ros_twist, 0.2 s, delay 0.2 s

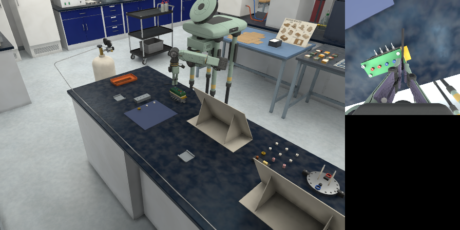R 539 96 120, 0 0 -100, -37 -93 0, 4. Base. Camera 1719 1460 1027, -54 -63 -56, -76 65 0

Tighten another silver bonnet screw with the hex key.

twist: {linear: {x: -0.003, y: 0.011, z: 0.004}, angular: {x: 0.02, y: -0.02, z: 1.92}}
gripper: {position: 0.000}
cmd_vel: {linear: {x: 0.000, y: 0.000}, angular: {z: 0.00}}
